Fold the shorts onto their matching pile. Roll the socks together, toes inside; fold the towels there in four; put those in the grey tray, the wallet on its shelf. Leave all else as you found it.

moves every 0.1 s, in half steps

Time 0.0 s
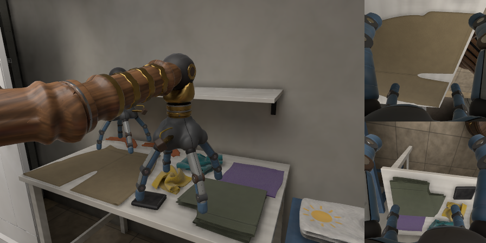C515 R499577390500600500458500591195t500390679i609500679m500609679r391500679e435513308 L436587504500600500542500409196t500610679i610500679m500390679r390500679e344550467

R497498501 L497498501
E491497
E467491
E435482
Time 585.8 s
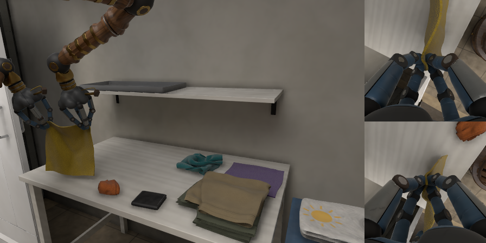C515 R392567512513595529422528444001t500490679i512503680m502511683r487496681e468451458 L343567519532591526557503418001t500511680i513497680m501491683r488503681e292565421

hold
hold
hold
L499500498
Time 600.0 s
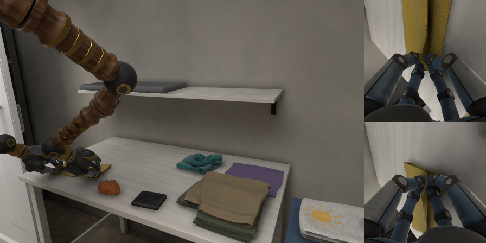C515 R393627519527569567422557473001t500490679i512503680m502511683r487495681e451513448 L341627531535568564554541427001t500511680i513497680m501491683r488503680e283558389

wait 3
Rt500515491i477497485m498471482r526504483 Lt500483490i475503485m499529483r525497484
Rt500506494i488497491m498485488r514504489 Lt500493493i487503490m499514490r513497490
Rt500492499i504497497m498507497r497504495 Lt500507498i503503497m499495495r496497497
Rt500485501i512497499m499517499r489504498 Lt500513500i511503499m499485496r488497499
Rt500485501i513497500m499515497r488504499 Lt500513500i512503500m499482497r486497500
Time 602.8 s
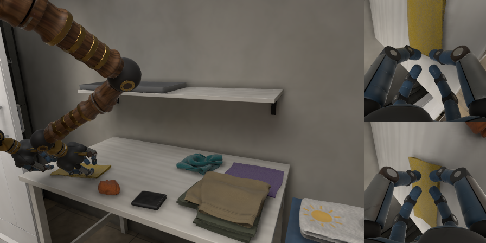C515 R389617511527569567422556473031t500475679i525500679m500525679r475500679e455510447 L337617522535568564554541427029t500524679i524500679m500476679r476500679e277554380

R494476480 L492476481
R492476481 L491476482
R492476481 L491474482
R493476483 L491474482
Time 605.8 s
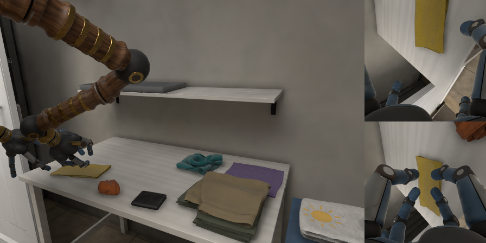C515 R391601499526569568420554475040t500470679i529500679m500530679r471500679e464503445 L335603516532571562558537428171t500594679i646500657m500404679r354500657e275551374

R540468472500504509500 L523482508488488499500t500496500m500511500e518520534
R541468474502504508500 L523482508487488500500t500494500m500512500e521520536
R541470474502504508500 L522482507487486500500t500492500m500511500e518520543
R541470474502504508500 L523484508487486500500t500492500m500512500e515522546
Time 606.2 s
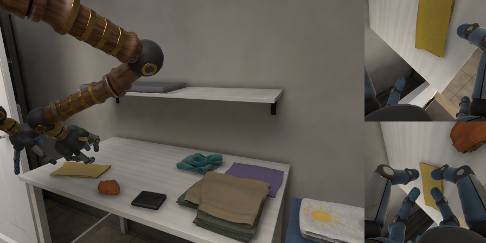C515 R400594493523570567415548478040t500470679i530500679m500530679r470500679e476497437 L340599517527577558566530431149t500587679i646500657m500418679r354500657e279555381

R541470474500504509500 L525484509487486500500t500493500m500512500e522522550
R540472477501504511500 L524486507487486500500t500493500m500512500
R540476477503504510500 L526486507487486500500t500493500m500512500
R540478477503504510500 L529488507485486501500t500492500m500512500
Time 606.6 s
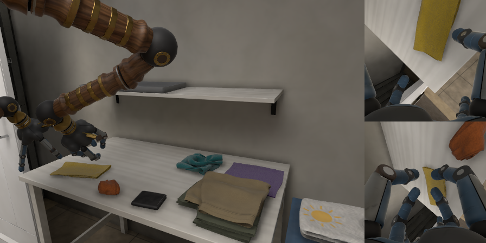C515 R409588488519571568411542481040t500470679i530500679m500530679r470500679e486490428 L345597519520582553573523436126t500578679i646500657m500432679r354500657e284559391

R536482479501504511500 L527490508485486501500t500492500m500512500
R533488480501504511500 L527494508487486500500t500491500m500512500
R531494481501506511500 L527496508487486500500t500488500m500512500
R532496483503510510500 L527496508487488500500t500488500m500512500
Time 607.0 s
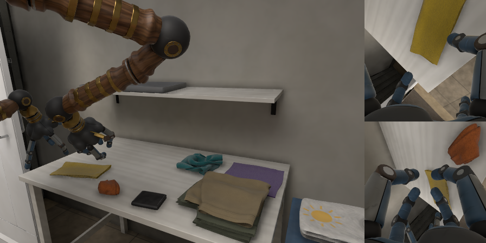C515 R417585484516572568407535485040t500470679i530500679m500530679r470500679e494485417 L352595521514588546580517442100t500566679i646500657m500447679r354500657e289563403

R531498486504512512500 L531498506489490501500t500488500m500512500
R530498489502514512500 L532500505489490501500t500488500m500513500
R531498490502516512500 L532500505489490501500t500488500m500513500
R530500493503516514500 L535502506489490501500t500488500m500513500
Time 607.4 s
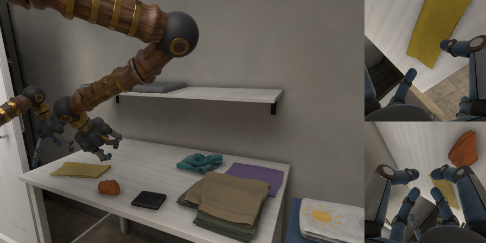C515 R424585482516572567404526496040t500470679i530500679m500530679r470500679e499485406 L359596522510591539584513448069t500550679i646500657m500462679r354500657e293564415

R532500497502514512500 L536504508489490501500t500488500m500506500
R531498499502514512500 L538504507489490501500t500487500m500506500
R532498501504516512500e513496461 L537504505489490501500t500487500m500504500
R533500503504516512500e511496465 L539504504489492501500t500499499m500504498
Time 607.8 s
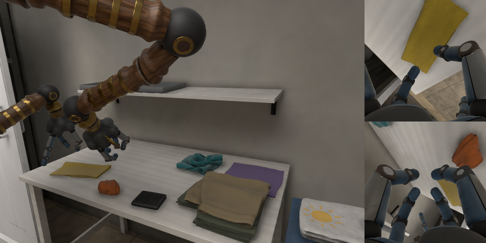C515 R432585481517572567402516508040t500470679i530500679m500530679r470500679e502484396 L368597524505594533588511454044t500534679i646500657m500470679r354500657e297565428

R532500505502514512500 L537504505489492501500t500495497i497500503m500511495r503500503
R524500503501512511500 L527502504492492502500t500495500i500500501m500501500r500499500
R509498500 L512500501t500493499i498500502m500506498r502500502
Lt500491497i495500504m500511495r506500505
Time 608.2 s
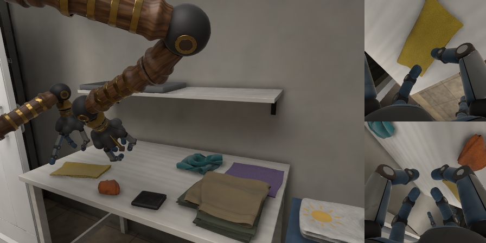C515 R438586482517573566402509516040t500470679i530500679m500530679r470500679e504484390 L374598525502596528590510458033t500528678i645500658m500476677r355500658e300564437

Lt500500501i501500499m500496502r499500499
R497498499 Lt500502502
Li508500493
L498500501i504500496m500496501
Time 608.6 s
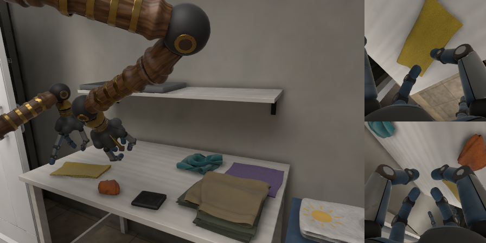C515 R438586482517573566402509516040t500470679i530500679m500530679r470500679e504484390 L374598524502596528590510458035t500527679i644500659m500473679r355500658e300564437

R496500502 L496502502m500499500
hold
R496498500
hold
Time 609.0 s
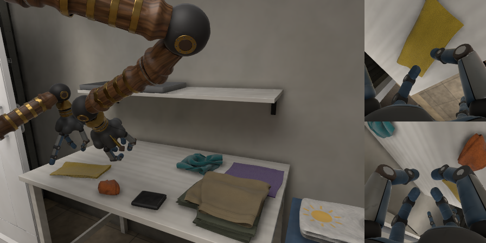C515 R438586483517573566402509516040t500470679i530500679m500530679r470500679e504484391 L374598525502596528590510458036t500528679i646500657m500472679r354500658e300564437

hold
R513498502503506505500 L514502501496496500500
R527500508504512512500 L531506504491492500500
R534502509503516514500 L538506507489490501500
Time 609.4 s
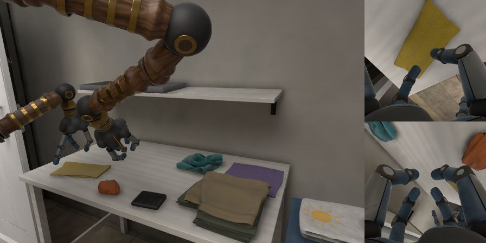C515 R442586484517573566403503522040t500470679i530500679m500530679r470500679e504484387 L378599525501597524592508462036t500528679i646500657m500472679r354500658e302563442

R532502510502516512500 L535508506490490503500
R531498511502514512500 L534508505489490501500
R529498512503514514500 L531508504489490501500
R531500511504516512500 L530506505491490500500
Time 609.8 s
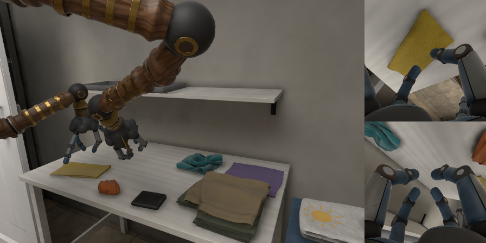C515 R449587487518573566406492534040t500470679i530500679m500530679r470500679e505485381 L386602526497599516595508469036t500528679i646500657m500472679r354500658e308560452

R529500512504516512500 L529508503491490500500
R530500514502516512500 L524510503489490501500
R528500515503514514500 L522510504489492501500
R527502513503514514500 L519510506489492501500
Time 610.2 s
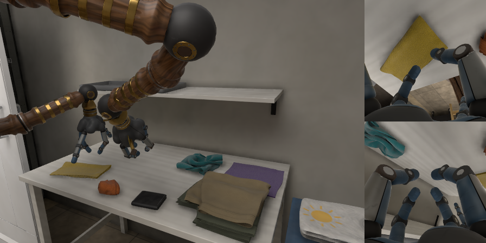C515 R456587490518574565412482544040t500470679i530500679m500530679r470500679e505487376 L392604527494600508597507475036t500528679i646500657m500472679r354500658e313557460

R524502512504516512500 L515508503491490500500
R523500513504516512500e499506494 L513508502493490499500
R524500510504514512500e498506492 L508510502494494501500
R522502511504514512500 L508512502496496502500
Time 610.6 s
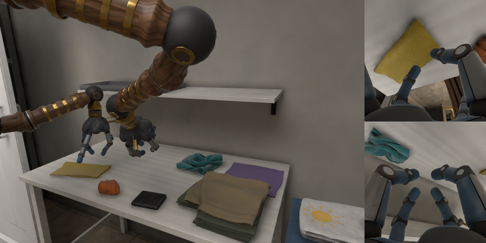C515 R462588493518574565420473554040t500470679i530500679m500530679r470500679e504489373 L395607528493600502598508481036t500528679i646500657m500472679r354500658e317555465

R521506514504516512500 L507514501
R521508514504516512500 L504516500
R521508514504516512500 L505516502
R521508514504516512500 L503518501501500502500
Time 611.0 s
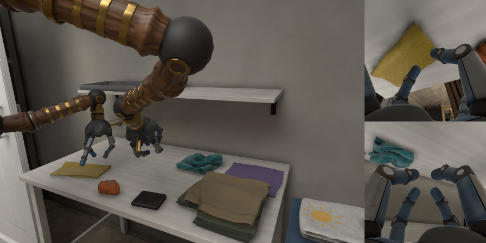C515 R467590496519574564430464562040t500470679i530500679m500530679r470500679e503493370 L397611528492600502598508481036t500528679i646500657m500472679r354500658e319554466

R519512515504516512500 L503520501
R519512515504516512500 L504522500
R519512515504516512500 L503520501500502500500
R515512515504514512500 L500518500
